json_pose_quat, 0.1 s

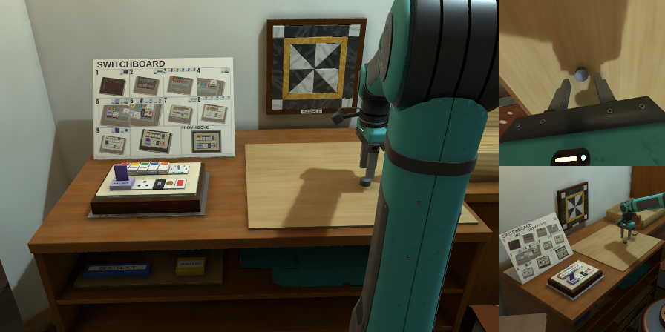R 576 -37 834, 0 0 -100, 99 14 0, 44. Camera -379 145 1318, 88 11 -46, 12 -99 -1
{"arm": {"position": [0.576, -0.037, 0.834], "rotation": [0.002, 0.654, 0.756, 0.001], "gripper": 0.044}}

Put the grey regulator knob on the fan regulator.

{"arm": {"position": [0.575, -0.037, 0.812], "rotation": [0.002, 0.654, 0.756, 0.000]}}
